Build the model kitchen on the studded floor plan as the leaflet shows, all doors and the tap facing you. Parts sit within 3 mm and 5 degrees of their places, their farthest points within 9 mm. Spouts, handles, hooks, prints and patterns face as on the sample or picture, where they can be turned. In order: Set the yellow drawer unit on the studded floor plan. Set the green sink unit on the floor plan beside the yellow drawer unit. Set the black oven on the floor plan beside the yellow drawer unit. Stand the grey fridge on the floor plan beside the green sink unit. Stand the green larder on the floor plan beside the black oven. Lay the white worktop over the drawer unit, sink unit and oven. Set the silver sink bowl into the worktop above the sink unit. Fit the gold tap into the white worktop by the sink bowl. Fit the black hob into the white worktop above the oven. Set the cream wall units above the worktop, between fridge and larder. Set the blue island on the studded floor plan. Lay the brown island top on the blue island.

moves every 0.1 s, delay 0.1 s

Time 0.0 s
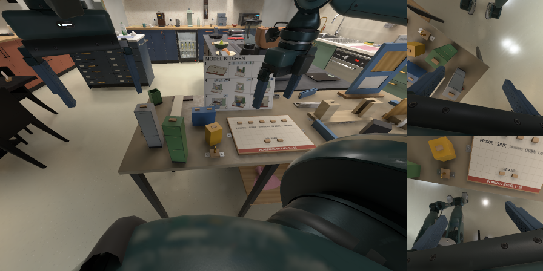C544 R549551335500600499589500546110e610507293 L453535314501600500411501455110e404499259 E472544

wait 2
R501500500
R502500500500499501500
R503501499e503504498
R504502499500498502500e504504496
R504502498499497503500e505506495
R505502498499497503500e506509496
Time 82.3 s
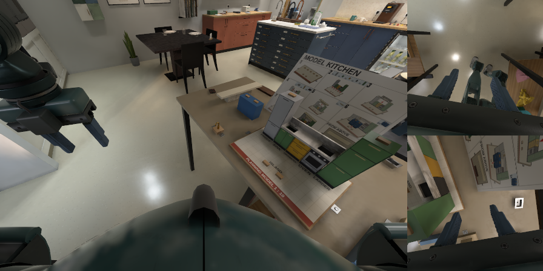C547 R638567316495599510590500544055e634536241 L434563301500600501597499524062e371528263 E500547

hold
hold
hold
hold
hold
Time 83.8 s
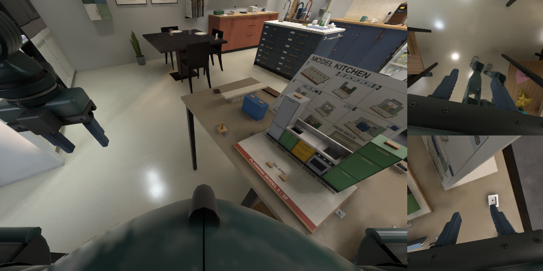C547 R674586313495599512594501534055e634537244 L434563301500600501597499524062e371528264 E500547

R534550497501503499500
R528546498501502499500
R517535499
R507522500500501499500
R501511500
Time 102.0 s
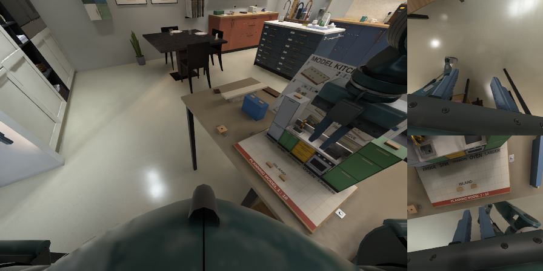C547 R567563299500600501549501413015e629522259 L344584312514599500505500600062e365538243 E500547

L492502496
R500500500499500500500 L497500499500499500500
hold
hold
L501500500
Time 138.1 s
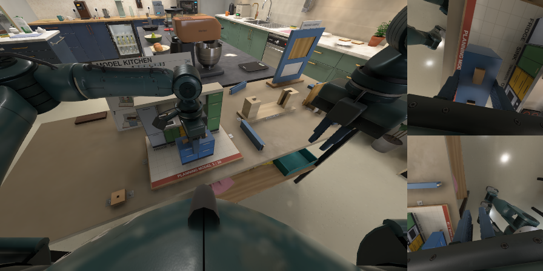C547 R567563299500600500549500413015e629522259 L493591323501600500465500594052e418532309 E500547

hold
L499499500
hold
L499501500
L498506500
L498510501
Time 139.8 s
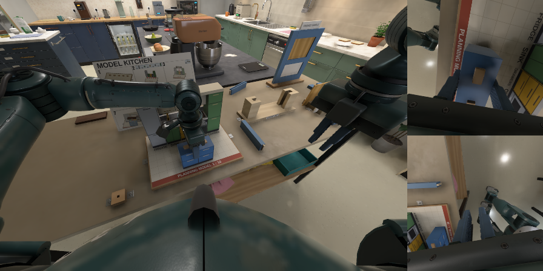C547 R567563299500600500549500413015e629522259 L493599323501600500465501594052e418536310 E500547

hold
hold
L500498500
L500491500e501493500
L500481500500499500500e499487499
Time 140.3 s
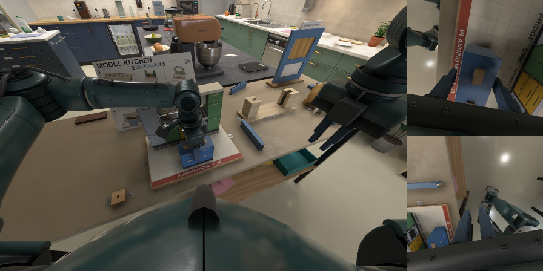C547 R567563299500600500549500413015e629522259 L492598323501600500465501594068e418535309 E500547

L498466500501498500500e496480497
L493456500500494500500e494477495
L478460500500481500500
L462472499500469500514
L453482498500462500500
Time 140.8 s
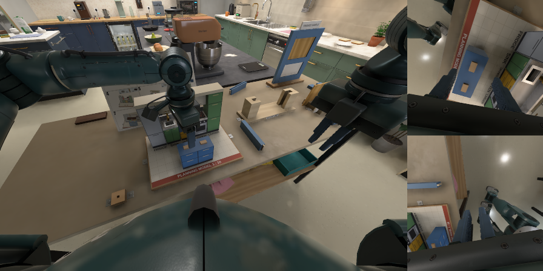C547 R567563299500600500549500413015e629522259 L483580324501600501442500581072e409525305 E500547

L452488498500460500500
L451491499500459500500e462495472
L451491499500459500500e464495470
L451492498499459500500e466499469
L451495498499459500500e469502468
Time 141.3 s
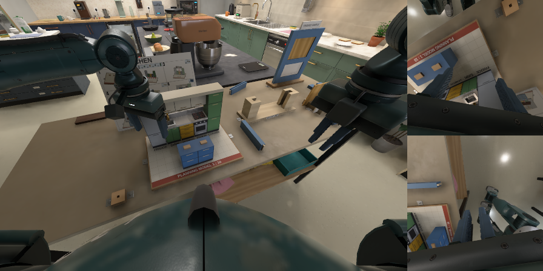C547 R567563299500600500549500413015e629522259 L457574323501600501402501520082e389524290 E500547

L451499499500459500500
L452502499500460501500
L452504499500460501500
L451505499500459500500
L451505499500459500500
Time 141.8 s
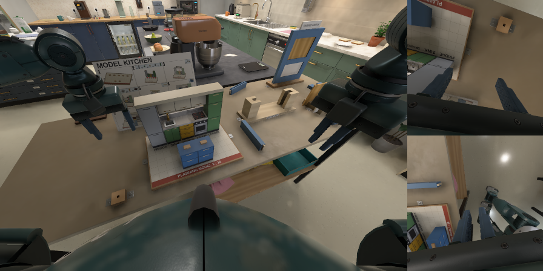C547 R567563299500600500549500413015e629522259 L431575323500600501416501446082e375528272 E500547

L452505499500460500500
L452505499500460500500
L451505498500459500500
L454505498500462501500
L459505499500466501500
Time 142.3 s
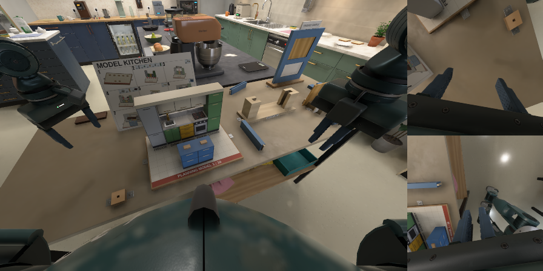C547 R567563299500600500549500413015e629522259 L405577323500600501474501403082e368533257 E500547

L470503500500475500500
L482501500500484500500
L491501500
hold
L500500500500500500500
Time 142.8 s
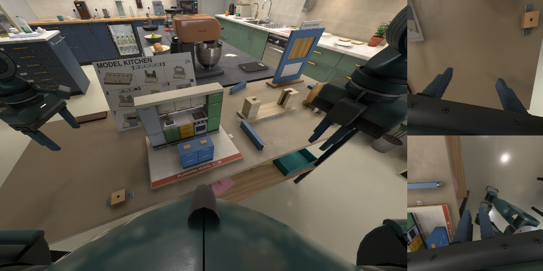C547 R567563299500600500549500413015e629522259 L396578323500600500501500400082e367535253 E500547

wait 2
B500504494
B501510484
B501518471
B502525462
B502530454
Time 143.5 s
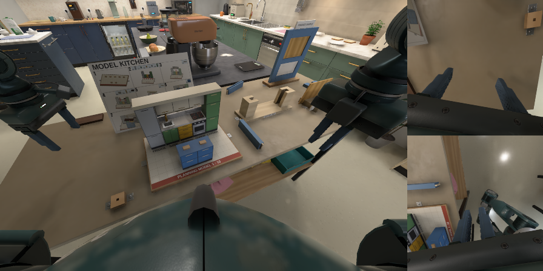C547 R567563299500600500549500413015e628522257 L396578323500600500501500400082e366535256 E500547

B503532449
B503533447
B503533449
B502530453
B502525460
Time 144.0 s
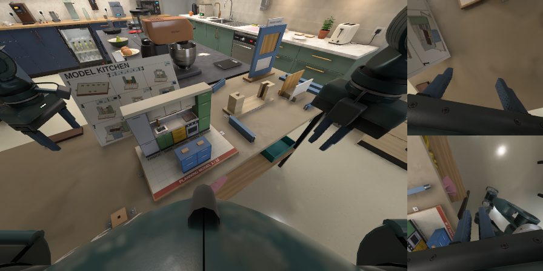C547 R567563299500600500549500413015e628522257 L396578323500600500501500400082e366535256 E500547

B501519469
B501513480
B500505492
hold
hold
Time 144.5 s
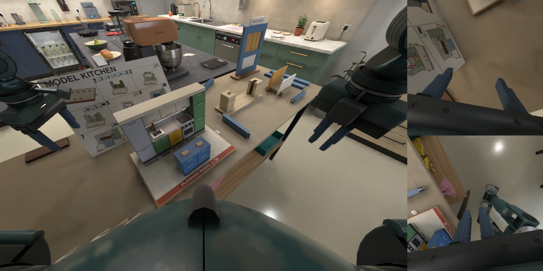C547 R567562299500600500549500413015e629522259 L396578323500600500501500400082e367535253 E500547

hold
hold
L495496502500498500500
L489490504500496500500
L478480507500492500500
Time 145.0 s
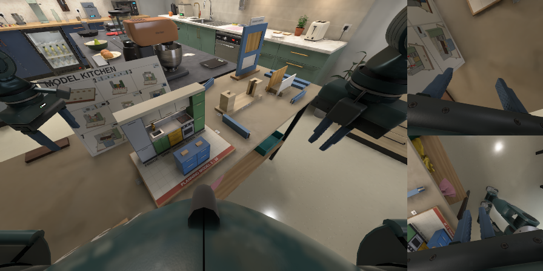C547 R567563299500600500549500413015e629522259 L395577323500600500502500400082e367534254 E500547

L468473511500489500500
L459470514500486500500
L454475516500484500500
L449490517500482500500
L447508518500481501500
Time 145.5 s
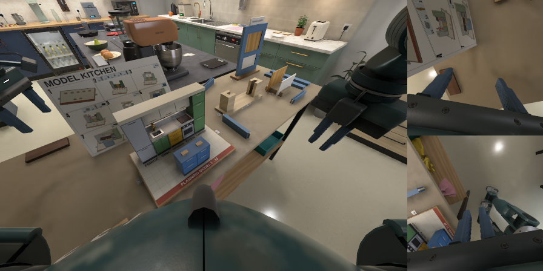C547 R567563299500600500549500413015e629522259 L375564330501600500526500403082e368532259 E500547

L445519518500480501500
L445523519500481501500e509496522
L452532516500483501500
L460540514500486501500
L470551510500490501500
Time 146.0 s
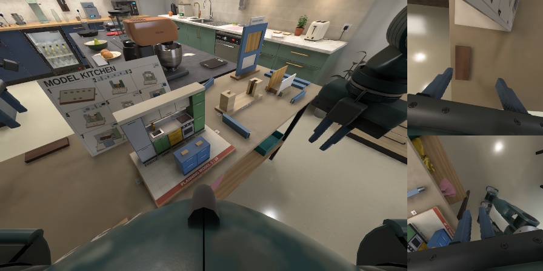C547 R567562299500600500549500413015e629522259 L348576340501600500557499418082e373532271 E500547

L480557507501494501500
L488557504501496501500
L494551502
L498536501
L499523500
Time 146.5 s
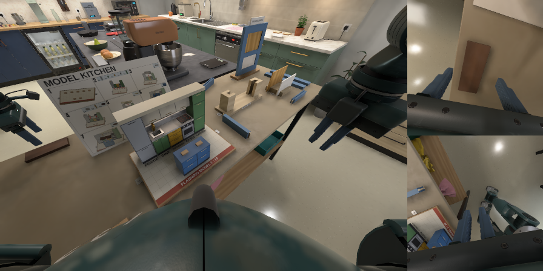C547 R567562299500600500549500413015e629522259 L340603342500600500564500423082e376542277 E500547

L500511500
hold
hold
hold
L500509501
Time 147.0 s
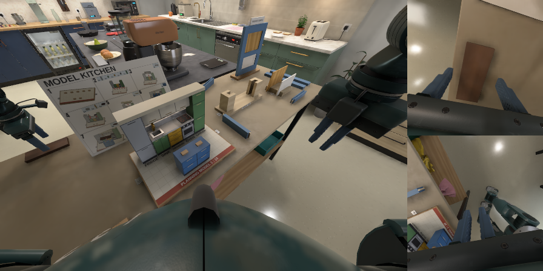C547 R567562299500600500549500413015e629522259 L340607343500600500564500423082e377543277 E500547

L500518502499501501500
L500521502
L500518501500500500500
L499510499
L500504500
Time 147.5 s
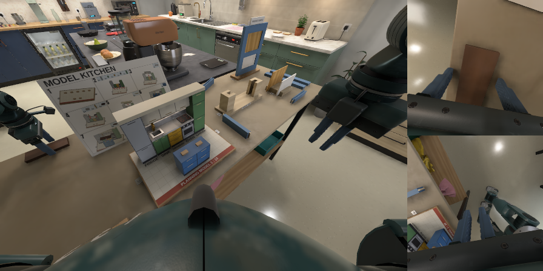C547 R567562299500600500549500413015e629522259 L340616343500600500564500423082e379547280 E500547

hold
hold
L500500500500500500460
L500499500500500500460
L500499500500500500460
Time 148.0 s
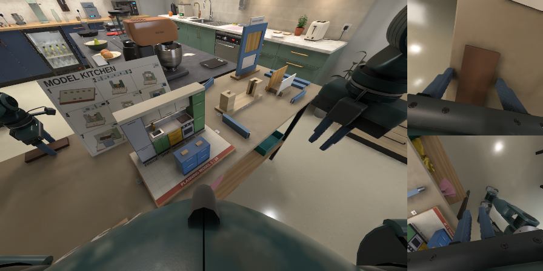C547 R567562299500600500549500413015e629522259 L340616343500600500564500423072e379547280 E500547

L500500500500500500460
L500500500500500500460
L500500500500500500460
L500499500500500500490
L500493500500500500490
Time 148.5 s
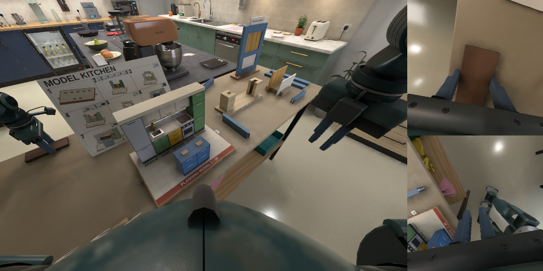C547 R567562299500600500549500413015e629522259 L340616343500600500564500423055e379547280 E500547

L500483500500500500490
L500467500e495481493
L500452500
L500442500
L500439499
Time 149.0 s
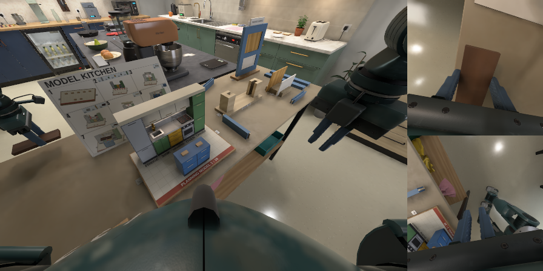C547 R567563299500600500549500413015e629522259 L340597343500600500564500423055e376539277 E500547

L501437499500501500500
L505440498500503500500
L517454493499510500500
L529469487499517500500
L536477482500522500500e484496466
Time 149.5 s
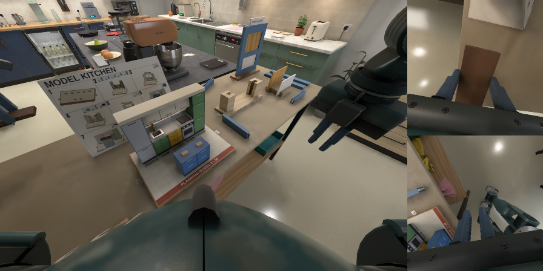C547 R567563299500600500549500413015e629522259 L347570340499600500552500415055e373530271 E500547

L543480479500526499500
L549482478499530499500
L553486479499532499500
L554491481499533499500
L556493482499534499500
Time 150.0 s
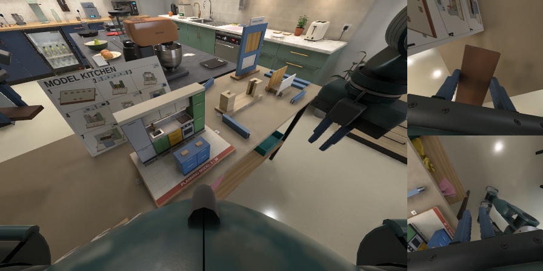C547 R567563299500600500549500413015e629522259 L372560329499600500501500400055e368531257 E500547

L556494483499534499500
L556495485499533499500
L556495486499533499500
L558494488499534499500e503492508
L558494489499534499500
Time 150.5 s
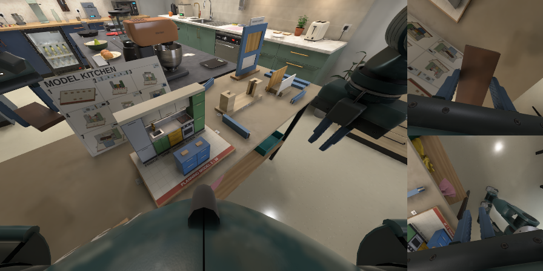C547 R567563299500600500549500413015e629522259 L401557320498600501444500417055e369529258 E500547

L558494491499534499500
L558495493499534498500
L558495494499534499500
L559495496499534499500e518483532
L559497498499534499500
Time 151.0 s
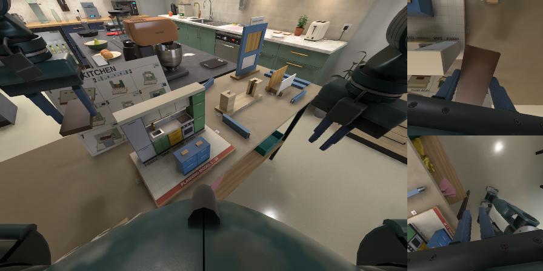C547 R567562299500600500549500413015e629522259 L431553316499600500406499466055e375522271 E500547

L558499501500534499500
L558501502500534499500
L558500503500533499500
L557500504500532500500e539489536
L555505506500532500500e541492534
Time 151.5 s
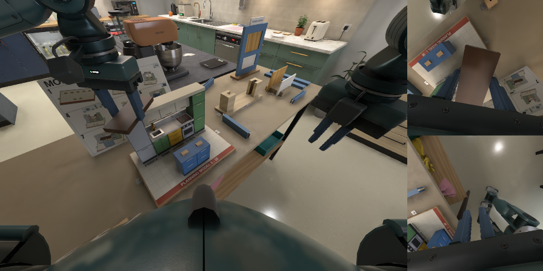C547 R567562299500600500549500413015e629522259 L462553316499600500404499527055e393516291 E500547

L552518508500530500500e540502532
L547532509500527499500e536512528
L542544508500524499500e534519525
L537548508500521500500e529521521
L531547507500517500500
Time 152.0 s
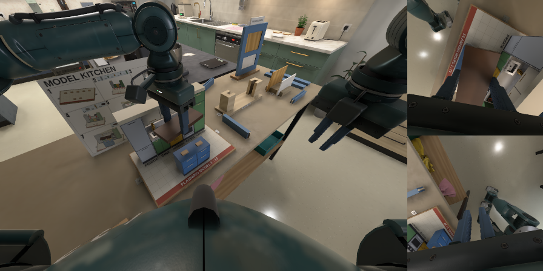C547 R567562299500600500549500413015e629522259 L487571320500600500428500569055e413522306 E500547

L523542505500513499500
L512531503500507499500
L504519502500503500500
L501508501
hold
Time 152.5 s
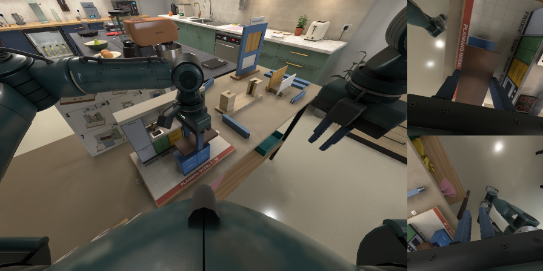C547 R567563299500600500549500413015e629522259 L493585321500600500437500578055e419529309 E500547

hold
hold
L494501495
L489504491501499499500
L488506491
L492507493
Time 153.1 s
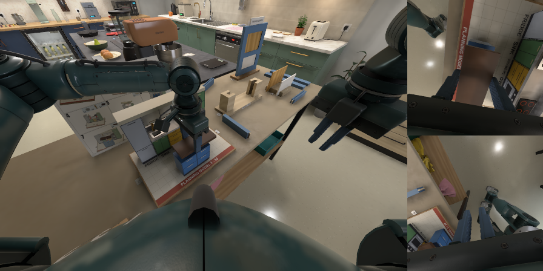C547 R567563299500600500549500413015e629522259 L490586319501600501437500577055e414530308 E500547

L496509496
L499512499
L500513500
L500512500
L500509500
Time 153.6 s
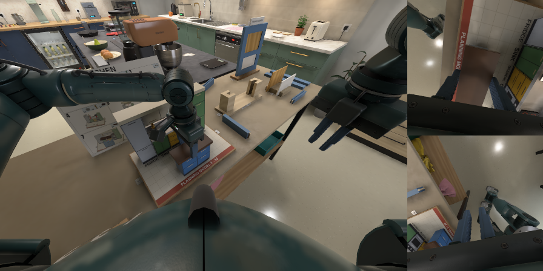C547 R567563299500600500549500413015e629522259 L489591318501600501437500577055e413533308 E500547

hold
L499509500499500500500
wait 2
L499505500500500500500
L499502500500500500517
L499501500
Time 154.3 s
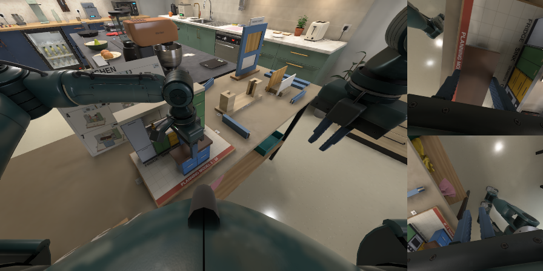C547 R567563299500600500549500413015e629522259 L489591318501600501437500577055e413533308 E500547

hold
hold
hold
hold
L500498500500500500528
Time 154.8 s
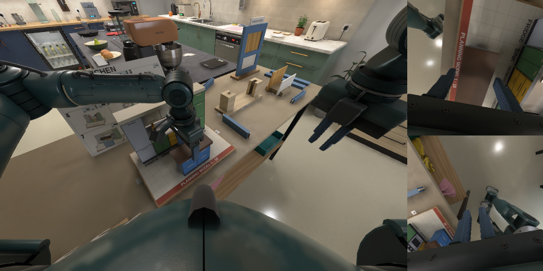C547 R567563299500600500549500413015e629522259 L489591318501600501437500577072e413533308 E500547

L500491500
L501482499e501487499
L507470493
L514462484
L521462476
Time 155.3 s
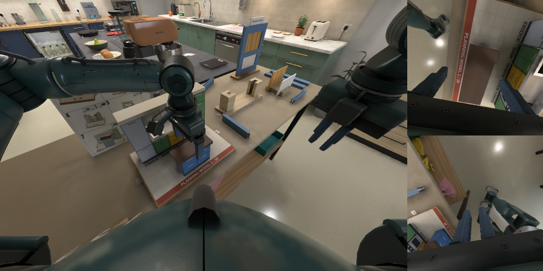C547 R567562299500600500549500413015e629522259 L492579315501600501437500577100e415526308 E500547

L524467472
L519477477500500500500
L513486485
L506494493
hold
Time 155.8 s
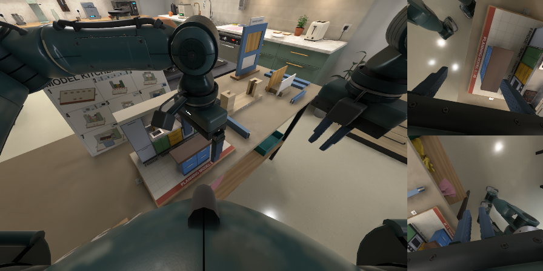C547 R567562299500600500549500413015e629522259 L500568304501600501437500577100e424519309 E500547

hold
hold
hold
hold
hold
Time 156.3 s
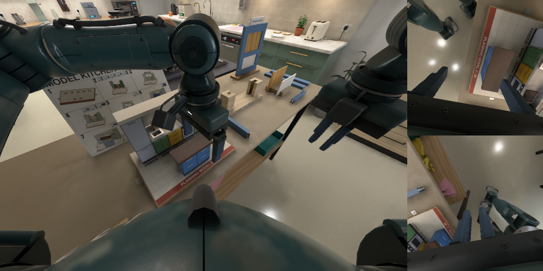C547 R567562299500600500549500413015e629522259 L500568304501600501437500577100e424519309 E500547

hold
hold
hold
hold
hold
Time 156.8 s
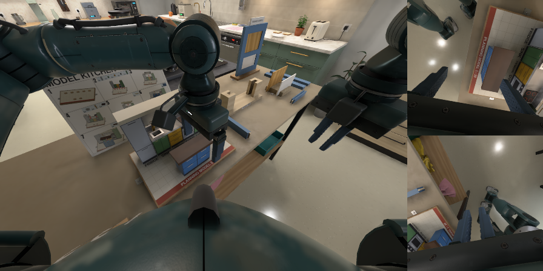C547 R567562299500600500549500413015e629522259 L500568304501600501437500577100e424519309 E500547

done
